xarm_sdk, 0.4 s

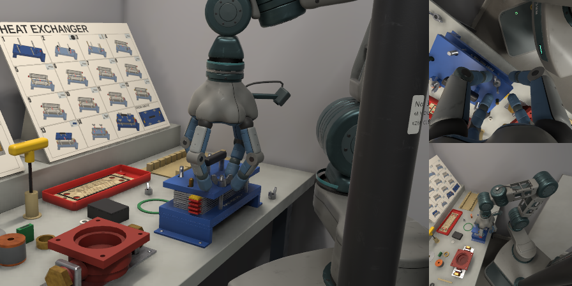R 319 119 107, 0 0 -100, -46 89 0, 52, tips 0 -35 158, 35 0 157, 0 36 157, -35 0 157. Base. Camera -357 491 369, 85 -45 -26, -46 -89 5
arm.set_servo_cartesian([319.4, 119.1, 107.3, -179.9, 0.3, -152.7])
arm.set_gripper_position(275)
arm.move_thumb(0.0, -35.3, 157.7)
arm.move_index(35.3, 0.0, 157.3)
arm.move_middle(0.0, 35.5, 157.3)
arm.move_ring(-35.2, 0.0, 157.4)
base.move(0.0, 0.0, 0.0)

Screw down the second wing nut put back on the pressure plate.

arm.set_servo_cartesian([322.8, 110.7, 107.4, -176.3, 8.8, -152.4])
arm.set_gripper_position(178)
arm.move_thumb(0.0, -25.1, 155.7)
arm.move_index(22.9, 0.0, 154.3)
arm.move_middle(0.0, 23.1, 154.3)
arm.move_ring(-21.8, 0.0, 154.5)
